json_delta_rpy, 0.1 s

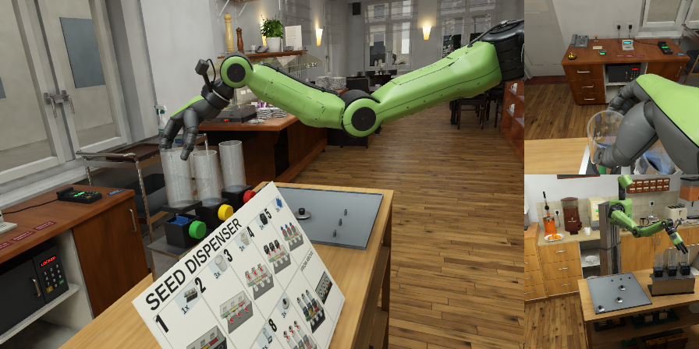R 780 -353 332, 44 31 -84, 49 -87 -6, 51, tips 16 11 125, 24 77 125, 7 78 125, -10 42 56. Base. Camera 834 455 519, -28 -91 -30, -95 32 -8

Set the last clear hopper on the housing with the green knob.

{"arm": {"grip": 0.38}, "base": {"forward": 0.0, "left": 0.0, "turn_left": 0.4}}
